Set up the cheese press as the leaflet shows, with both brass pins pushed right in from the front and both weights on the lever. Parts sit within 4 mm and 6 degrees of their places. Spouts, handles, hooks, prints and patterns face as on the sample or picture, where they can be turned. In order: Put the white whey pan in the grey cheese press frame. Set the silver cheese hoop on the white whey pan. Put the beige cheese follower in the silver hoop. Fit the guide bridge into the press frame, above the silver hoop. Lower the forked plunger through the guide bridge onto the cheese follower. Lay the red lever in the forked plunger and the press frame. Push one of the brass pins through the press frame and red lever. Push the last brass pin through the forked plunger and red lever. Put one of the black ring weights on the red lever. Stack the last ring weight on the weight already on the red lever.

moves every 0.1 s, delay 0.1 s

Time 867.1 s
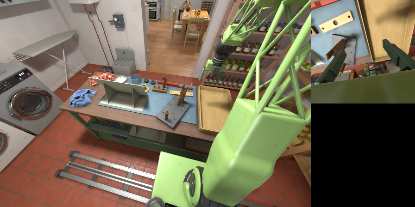C551 R597623403500600500597500476104e575480323

hold
B500499504
B500496515
B500492529
B500489543
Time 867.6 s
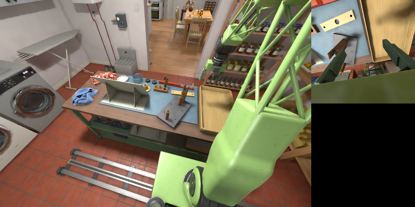C551 R597623403500600500597500476104e575480323

B500486554
B499483562
B498482568
B497482571
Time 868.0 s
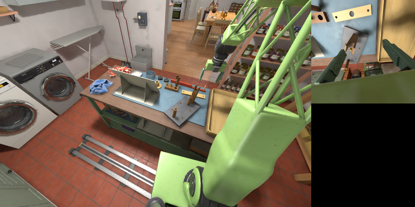C551 R597623403500600500597500476104e575480323

B496482570
B495483566
B495485559
B496488550
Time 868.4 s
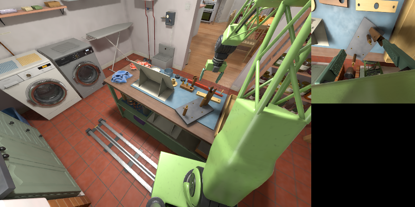C551 R597623403500600500597500476104e575480323

B496491538
B497494524
B498498510
hold
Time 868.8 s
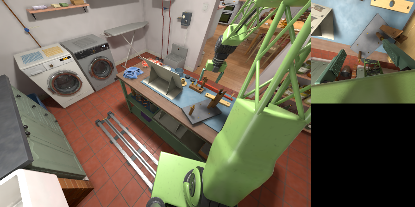C551 R597623403500600500597500476104e575480323

hold
hold
hold
hold
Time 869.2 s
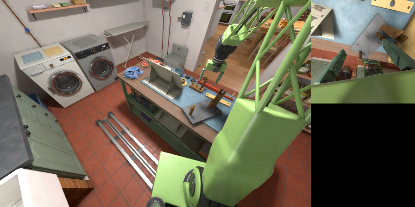C551 R597623403500600500597500476104e575480323

hold
R495503509500503500500
R490507519499506501460
R484513531499509501460
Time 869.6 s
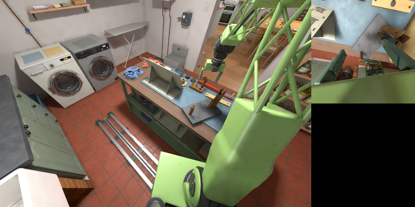C551 R595625408499600499596500471104e575482327

R480516538499511501460
R478518541499512501460
R478518542499513502460
R478518542500513502460
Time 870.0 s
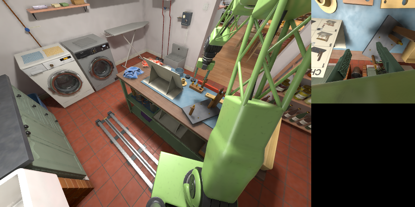C551 R586632425497600498589501454054e572491343

R478518543500513502462
R478518543499513501500
R477518543499513501500
R477518543500513502500
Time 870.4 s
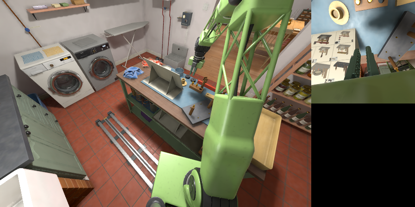C551 R575640444495600497578502437016e568502359

R478518543500513502500
R478518542499513502500
R477519543499513502500
R478518543500513501500
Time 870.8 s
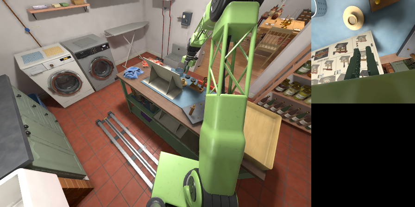C551 R565648463491600496563502423016e564516374

R478518542500513501500
R478518542499513502500
R478519543499513502500
R478519544500513502500
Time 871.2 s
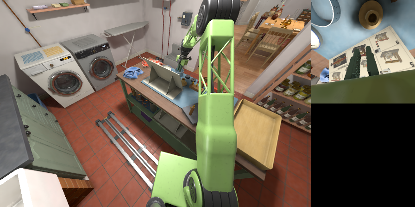C551 R555656482489599496546502411016e559532387

R477518543500513502500
R478518543500513501500
R478518543500513501500
R478518543499513502500
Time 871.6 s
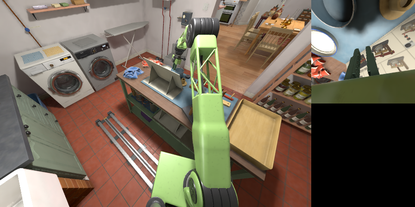C551 R545664502486599498527501404016e555550400

R478518543499513502500
R478519542500512502500
R480516539500511501500
R485513531500509501500
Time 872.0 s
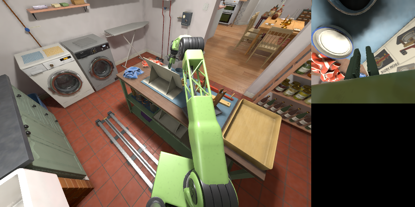C551 R536672520484599498509500400016e550575411

R489510521500507501500
R495503511
R498501504
hold
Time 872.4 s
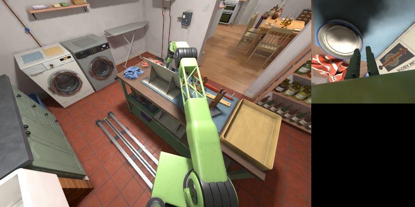C551 R533674526483598499502499400016e548585414

hold
R501511500
R502521500501501500500
R501526501
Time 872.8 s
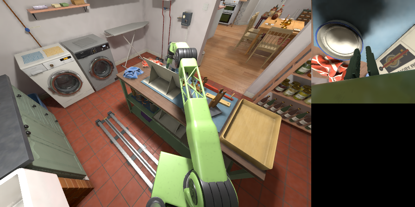C551 R533680526483598500502500400016e548586414

R501523500
R500522500
R500519500
R500510500
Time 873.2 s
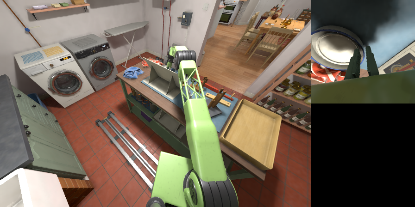C551 R533689526483598500502500400016e548591416

R500503500
hold
R500500500500500500484
hold
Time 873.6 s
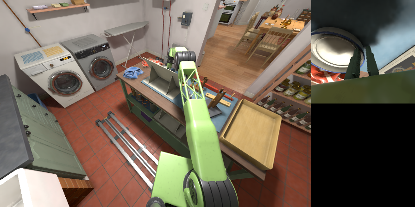C551 R533690526483598500502500400014e548592416

hold
hold
hold
hold
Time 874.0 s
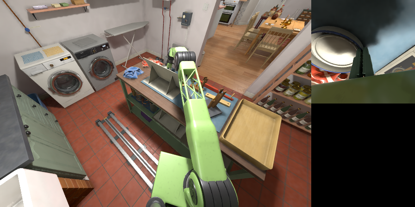C551 R533690526483598500502500400003e549592416

hold
hold
R500488500
R501475499
R505464494501498500500
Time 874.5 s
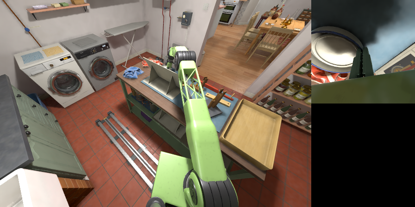C551 R533684526483598500502500400003e549588415

R511461487501496500500
R520461477500495500500
R527467469500495500500
R532474465500495500500
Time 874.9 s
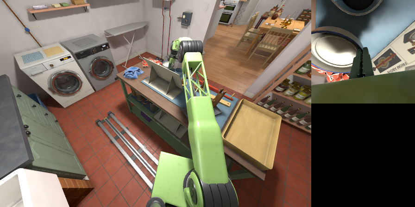C551 R541669516483598499509501400003e553567408

R533477462500495500500
R533478461500495500500
R534478461499495500500
R534479462499495500500
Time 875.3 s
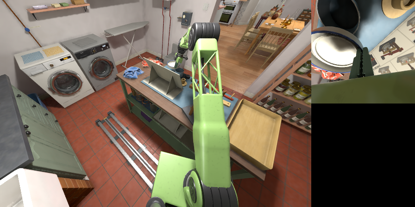C551 R556659499482598498516501401003e562546397

R534480462500495500500
R533479462500495500500
R534478462499495500500
R534479462499495499500
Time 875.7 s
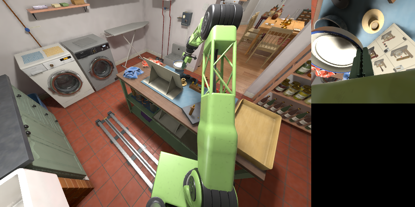C551 R571650482482598496524500403003e571530385

R534479461500496499500
R531480459500495500500
R530483458499495500500
R527486455499495500500
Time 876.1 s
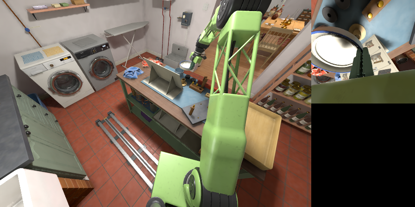C551 R585642464483598494531500405003e578516372

R524489453500495500500
R520492450500495500500
R516495449500495500500
R513498447500495500500
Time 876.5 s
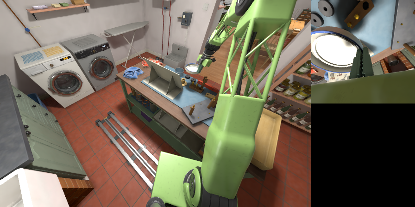C551 R594638441484598493538500408003e583504358

R510500446500495500500
R508502447499495500500
R507503446499495500500
R506504446500495500500
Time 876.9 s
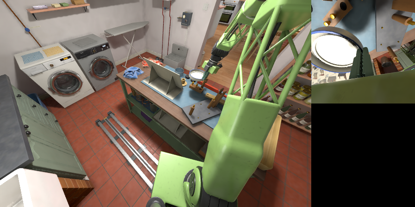C551 R598639417484598492545500411003e585494345

R506503446500495500500
R506504446499495500500
R506504446499495500500
R506504446500495500500
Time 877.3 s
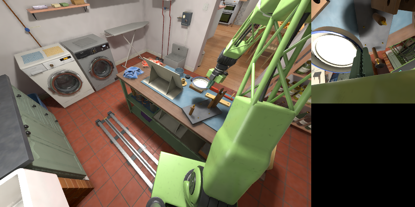C551 R601641393485598490552499415003e586487333

R506505447500495500500
R506508449500496500500
R505510452500496500500
R504512464500496501500
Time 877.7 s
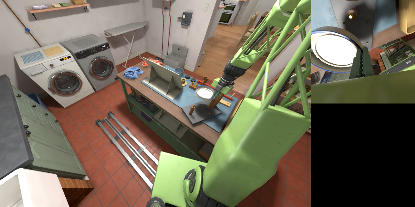C551 R603645370486599490558500419003e589482324

R503513479
R502509491499499500500
hold
hold
